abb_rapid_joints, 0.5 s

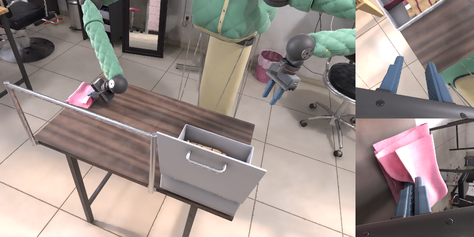R joints 64 40 -102 99 31 -109 52, 728 -316 790, 23 -77 -60, 17 -58 80, 3. L joints 72 96 -80 138 82 -72 14, 487 457 1071, 17 -9 -98, -49 -87 0, 36. Torso joints 781. Camera 1330 587 1653, -62 -38 -69, -60 80 10
T_ROB_R: MoveAbsJ [64.4,39.6,-101.8,98.5,31.4,-108.5,52.1], vmax, fine, tool0;
T_ROB_R: g_MoveTo 2.8;
T_ROB_L: MoveAbsJ [71.9,95.7,-80.3,138.1,82.0,-72.2,14.4], vmax, fine, tool0;
T_ROB_L: g_MoveTo 35.8;
Set_torso [780.7];

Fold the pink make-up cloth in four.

T_ROB_R: MoveAbsJ [64.2,39.2,-101.7,98.5,31.4,-108.8,52.3], vmax, fine, tool0;
T_ROB_R: g_MoveTo 4.4;
